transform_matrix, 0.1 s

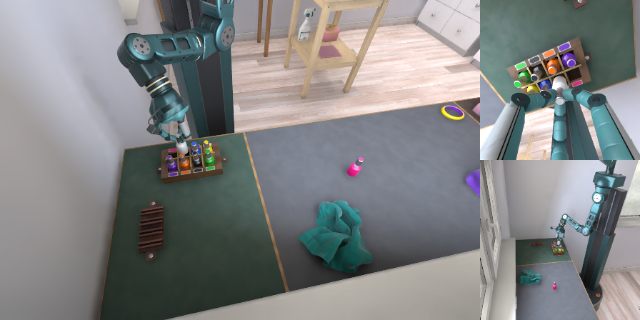R 213 -289 125, 0 0 -100, -98 -19 0, 10, tips 0 -14 151, 12 7 152, -10 6 152. Base. Camera 689 -418 622, -47 36 -80, 61 79 -1
matrix: 0.190 -0.982 -0.002 0.213 -0.982 -0.190 -0.004 -0.289 0.004 0.003 -1.000 0.125; gripper: 0.010; thumb: 0.000 -0.014 0.151; index: 0.012 0.007 0.152; middle: -0.010 0.006 0.152
base: 0.000 0.000 0.000

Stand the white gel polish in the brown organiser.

matrix: 0.191 -0.982 -0.002 0.212 -0.982 -0.191 -0.004 -0.289 0.003 0.003 -1.000 0.113; gripper: 0.020; thumb: 0.000 0.011 0.135; index: -0.018 -0.011 0.127; middle: 0.020 -0.012 0.126
